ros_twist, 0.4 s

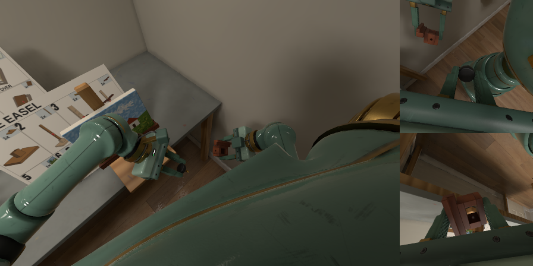R 272 -231 869, 44 49 -75, -86 46 -21, 56. L 255 -52 974, -40 -50 -77, -77 64 -2, 28. Base. Head -30 60. Camera 104 -33 1418, 43 -25 -87, -50 -87 0

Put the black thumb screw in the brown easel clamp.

right_twist: {linear: {x: 0.000, y: 0.000, z: 0.000}, angular: {x: 0.00, y: 0.00, z: 0.00}}
right_gripper: {position: 0.046}
left_twist: {linear: {x: 0.058, y: -0.197, z: -0.105}, angular: {x: -0.29, y: 0.22, z: 0.71}}
left_gripper: {position: 0.001}
cmd_vel: {linear: {x: 0.000, y: 0.000}, angular: {z: 0.000}}
head: {pan: 0.00, tilt: 0.00}
